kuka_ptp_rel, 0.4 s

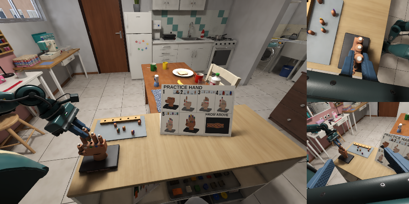R joints 55 68 1 138 -62 67 9, 299 -150 516, 42 84 -35, 90 -43 3, 110. L joints 62 107 -73 122 -65 60 -56, 321 382 206, 21 -42 -88, -90 -44 0, 17. Torso joints 439. Base. Camera 113 27 582, 77 25 -59, 31 -95 0

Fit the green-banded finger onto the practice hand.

R: PTP_REL {A1 0.08, A2 -0.02, A3 -0.09, A4 -0.01, A5 -0.03, A6 0.00, A7 0.02}
L: PTP_REL {A1 -0.33, A2 -0.22, A3 -0.42, A4 -0.10, A5 -0.28, A6 -0.64, A7 -0.16}
L: GRIP(0.0)
